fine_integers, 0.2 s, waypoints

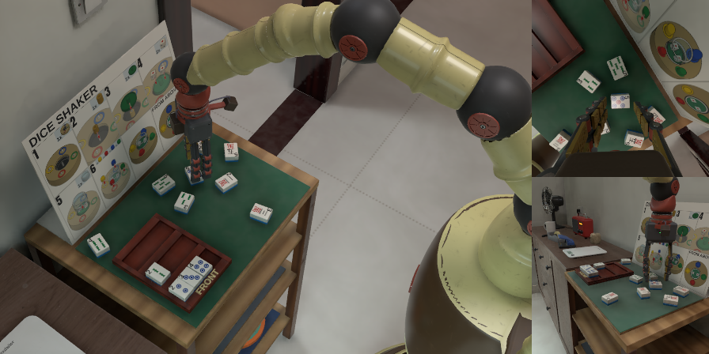R 735 -28 63, 1 0 -100, 75 -66 1, 54. Camera 196 887 1396, 23 -56 -79, -90 -42 4
73524,-2780,6340,28596,12927,85,5429

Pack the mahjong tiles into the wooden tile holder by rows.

73581,-2647,4425,28492,13167,93,5430
